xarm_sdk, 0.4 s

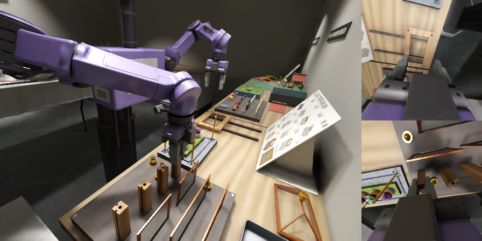R 483 -224 76, 0 0 -100, 2 -100 0, 21. L 393 234 206, 0 0 -100, -100 -2 0, 67. Base. Camera 689 -560 392, -47 77 -43, 84 54 7
right.set_servo_cartesian([483.4, -224.4, 76.3, -179.9, 0.2, 1.3])
right.set_gripper_position(192)
left.set_servo_cartesian([392.8, 234.2, 206.1, 179.9, 0.0, -88.9])
left.set_gripper_position(606)
base.move(0.0, 0.0, 0.0)

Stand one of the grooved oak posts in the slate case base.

right.set_servo_cartesian([483.6, -224.5, 100.2, -179.9, 0.2, 1.3])
right.set_gripper_position(0)
left.set_servo_cartesian([392.9, 234.4, 206.0, 179.9, 0.1, -88.9])
